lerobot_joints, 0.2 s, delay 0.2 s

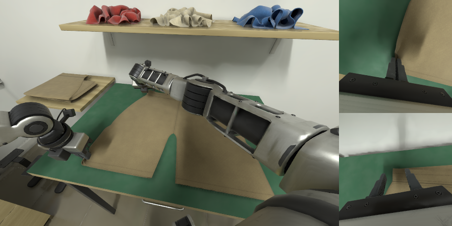R joints 77 1 -74 29 34 -61 61, 734 -151 844, 62 -27 -74, -40 -92 0, 51. L joints 91 45 -105 110 82 -69 40, 434 156 816, 12 -9 -99, -45 -89 2, 3. Torso joints 336. Base. Head -22 42. Camera 117 -31 1216, 69 -28 -67, -37 -93 0
{"right_j1.pos": 76.7, "right_j2.pos": 0.8, "right_j3.pos": -73.9, "right_j4.pos": 28.5, "right_j5.pos": 33.7, "right_j6.pos": -60.8, "right_j7.pos": 61.0, "right_grip.pos": 46, "left_j1.pos": 91.5, "left_j2.pos": 45.0, "left_j3.pos": -105.1, "left_j4.pos": 109.9, "left_j5.pos": 81.6, "left_j6.pos": -69.1, "left_j7.pos": 39.9, "left_grip.pos": 3, "t1.pos": 336.3, "forward.pos": 0.0, "left.pos": 0.0, "turn_left.pos": 0.0, "pan.pos": -21.9, "tilt.pos": 42.0}

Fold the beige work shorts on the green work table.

{"right_j1.pos": 76.8, "right_j2.pos": 0.8, "right_j3.pos": -73.9, "right_j4.pos": 28.4, "right_j5.pos": 33.7, "right_j6.pos": -60.8, "right_j7.pos": 60.9, "right_grip.pos": 46, "left_j1.pos": 91.1, "left_j2.pos": 44.7, "left_j3.pos": -105.1, "left_j4.pos": 110.0, "left_j5.pos": 81.8, "left_j6.pos": -68.9, "left_j7.pos": 40.3, "left_grip.pos": 4, "t1.pos": 336.1, "forward.pos": -0.1, "left.pos": 0.0, "turn_left.pos": 0.0, "pan.pos": -21.9, "tilt.pos": 42.0}
